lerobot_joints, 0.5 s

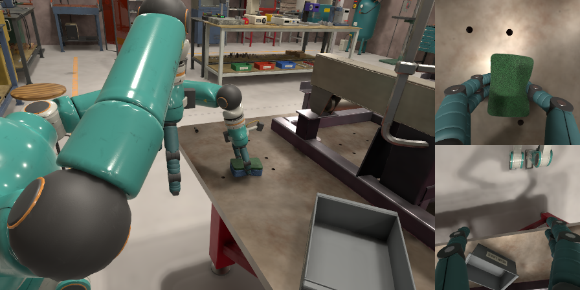R joints 161 77 -74 103 129 -115 -20, 424 -191 994, 0 0 -100, 0 100 0, 126, tips 0 -75 146, 12 74 147, -12 74 147. L joints 132 50 -75 73 -95 86 -43, 700 98 783, 29 -2 -96, -10 -99 -1, 46, tips 0 33 146, 12 -30 147, -12 -30 147. Torso joints 206. Camera 371 -652 1268, 26 85 -46, 96 -27 5
{"right_j1.pos": 161.4, "right_j2.pos": 76.9, "right_j3.pos": -74.5, "right_j4.pos": 102.5, "right_j5.pos": 128.6, "right_j6.pos": -115.0, "right_j7.pos": -19.6, "right_grip.pos": 100, "right_thumb_x.pos": 0.0, "right_thumb_y.pos": -74.9, "right_thumb_z.pos": 145.6, "right_index_x.pos": 11.5, "right_index_y.pos": 73.6, "right_index_z.pos": 146.7, "right_middle_x.pos": -11.5, "right_middle_y.pos": 73.6, "right_middle_z.pos": 146.7, "left_j1.pos": 132.0, "left_j2.pos": 50.3, "left_j3.pos": -75.4, "left_j4.pos": 73.1, "left_j5.pos": -94.9, "left_j6.pos": 85.6, "left_j7.pos": -43.5, "left_grip.pos": 36, "left_thumb_x.pos": 0.0, "left_thumb_y.pos": 32.8, "left_thumb_z.pos": 145.8, "left_index_x.pos": 11.5, "left_index_y.pos": -29.7, "left_index_z.pos": 147.0, "left_middle_x.pos": -11.5, "left_middle_y.pos": -30.0, "left_middle_z.pos": 147.4, "t1.pos": 205.6}

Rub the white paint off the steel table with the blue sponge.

{"right_j1.pos": 161.4, "right_j2.pos": 76.9, "right_j3.pos": -74.5, "right_j4.pos": 102.5, "right_j5.pos": 128.6, "right_j6.pos": -115.0, "right_j7.pos": -19.6, "right_grip.pos": 100, "right_thumb_x.pos": 0.0, "right_thumb_y.pos": -74.9, "right_thumb_z.pos": 145.6, "right_index_x.pos": 11.5, "right_index_y.pos": 73.6, "right_index_z.pos": 146.8, "right_middle_x.pos": -11.5, "right_middle_y.pos": 73.6, "right_middle_z.pos": 146.8, "left_j1.pos": 132.0, "left_j2.pos": 50.3, "left_j3.pos": -75.4, "left_j4.pos": 73.1, "left_j5.pos": -94.9, "left_j6.pos": 85.6, "left_j7.pos": -43.5, "left_grip.pos": 66, "left_thumb_x.pos": 0.0, "left_thumb_y.pos": 50.2, "left_thumb_z.pos": 145.8, "left_index_x.pos": 11.5, "left_index_y.pos": -49.5, "left_index_z.pos": 147.2, "left_middle_x.pos": -11.5, "left_middle_y.pos": -50.6, "left_middle_z.pos": 146.6, "t1.pos": 205.6}
